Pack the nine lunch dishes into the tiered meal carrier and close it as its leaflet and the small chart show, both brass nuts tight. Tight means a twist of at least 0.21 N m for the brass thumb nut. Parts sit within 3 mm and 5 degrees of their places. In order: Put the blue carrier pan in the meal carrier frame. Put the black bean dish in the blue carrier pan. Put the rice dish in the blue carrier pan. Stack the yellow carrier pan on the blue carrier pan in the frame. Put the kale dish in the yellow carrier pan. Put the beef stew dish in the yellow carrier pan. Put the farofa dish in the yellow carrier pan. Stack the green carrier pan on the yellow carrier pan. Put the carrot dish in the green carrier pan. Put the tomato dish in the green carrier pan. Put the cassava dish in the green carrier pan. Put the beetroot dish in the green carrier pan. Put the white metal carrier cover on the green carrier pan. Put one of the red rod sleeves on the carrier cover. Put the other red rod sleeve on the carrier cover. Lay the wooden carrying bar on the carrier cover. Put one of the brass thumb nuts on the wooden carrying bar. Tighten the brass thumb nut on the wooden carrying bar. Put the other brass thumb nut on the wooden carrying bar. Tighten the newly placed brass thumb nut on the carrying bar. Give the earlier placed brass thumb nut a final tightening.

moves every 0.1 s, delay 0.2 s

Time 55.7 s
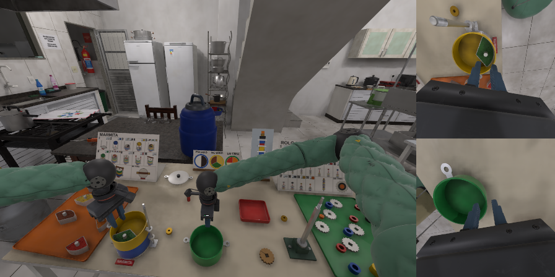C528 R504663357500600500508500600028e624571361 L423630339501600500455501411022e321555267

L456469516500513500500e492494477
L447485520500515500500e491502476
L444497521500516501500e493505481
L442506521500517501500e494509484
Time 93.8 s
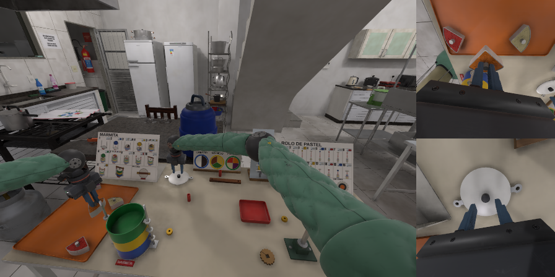C528 R456670447500600500600500491042e556579375 L383639366513599495536500593012e318561258

L517442500500494500500e505484511
L533455499500489500500e508486518
L549468499500483500500e510487524
L559484495500478500500e512492528
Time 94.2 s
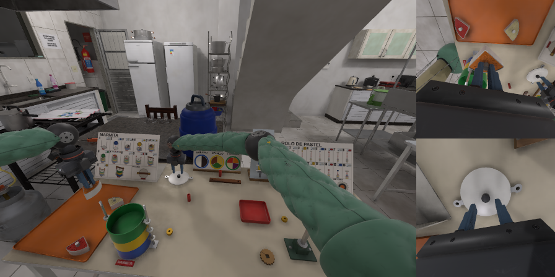C528 R456670447500600500600500491042e555579375 L388618366513599496530500595012e318555258

L561496491500477499500e513497529
L558508484500477499500e512500526
L554517478500478499500e511502523
L548522475500480500500
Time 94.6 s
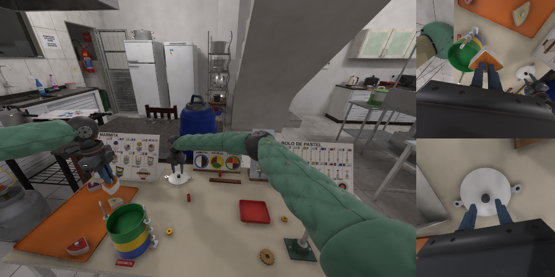C528 R456670447500600500600500491042e555579374 L412613364514599500498500600012e322550266

L541523477500482500500
L528523484500484499500
L515522492500486499500
L506516496500491500500
